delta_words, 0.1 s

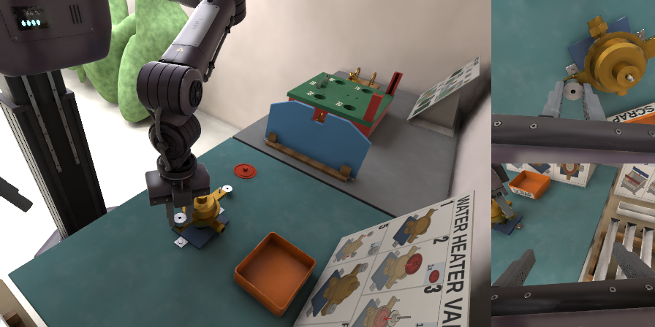R -328 355 253, 77 60 -20, -20 -5 -98, 110. L -87 460 394, 0 100 0, 93 0 37, 25. Base. Camera 548, 7 61 79, 99 -11 0

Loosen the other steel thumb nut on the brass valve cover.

R right 0 tipaway 0 L down 1 away 2 ccw 15 open 15 B500500500
